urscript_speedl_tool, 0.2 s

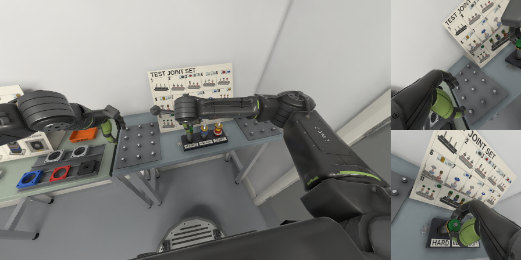R -28 429 392, 0 100 1, 11 -1 99, 24, tips 13 27 124, 26 66 125, 5 68 125, -10 43 56, -22 42 51. L -280 361 304, 1 100 1, 9 1 -100, 53, tips 15 -13 124, 24 -81 126, 6 -81 125, -10 -40 66, -21 -39 59. Base. Head -10 48. Camera 1330, 0 75 67, 100 0 0

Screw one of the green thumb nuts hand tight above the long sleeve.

speedl(in_tool([-0.003, 0.004, -0.037, 0.00, 0.00, 0.00]), a=5) # right
rq_move(166) # right
set_thumb([0.003, -0.032, 0.001]) # right
set_index([0.000, 0.035, 0.001]) # right
set_middle([0.002, 0.031, 0.001]) # right
set_ring([0.000, -0.003, 0.010]) # right
set_little([0.002, -0.005, 0.005]) # right
speedl(in_tool([0.000, 0.000, 0.000, 0.00, 0.00, 0.00]), a=5) # left
rq_move(113) # left
set_thumb([0.000, 0.000, 0.000]) # left
set_index([0.000, 0.000, 0.000]) # left
set_middle([0.000, 0.000, 0.000]) # left
set_ring([0.000, 0.000, 0.000]) # left
set_little([0.000, 0.000, 0.000]) # left
set_base([0.000, 0.000, 0.00])
set_head([0.00, 0.00])
